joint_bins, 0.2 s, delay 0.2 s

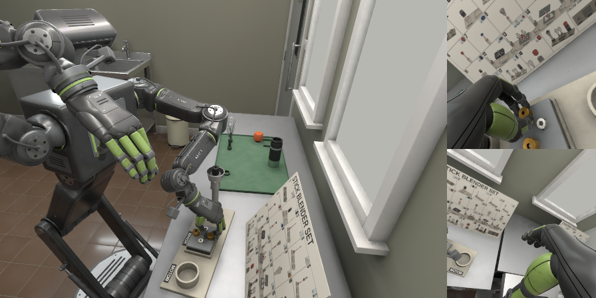R joints 2 137 28 116 120 -62 44, 390 -243 444, 0 0 -100, 100 0 0, 96, tips 15 -12 123, 21 106 124, 4 106 125, -13 107 122, -28 104 102. L joints 82 7 -105 97 45 -91 114, 463 -24 59, 0 2 -100, -96 -29 -1, 9, tips 21 -35 123, 24 -61 125, 4 -57 124, -10 -42 56, -22 -42 51. Torso joints 444. Base. Camera 708 -552 721, -32 80 -51, 92 39 3

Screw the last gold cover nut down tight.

128 128 128 128 128 128 128 255 128 128 128 128 128 128 128 128 128 128 128 128 128 128 128 131 136 125 135 123 146 107 0 127 128 128 128 128 128 128 127 129 128 128 128 128 128 128 128 128 128 128
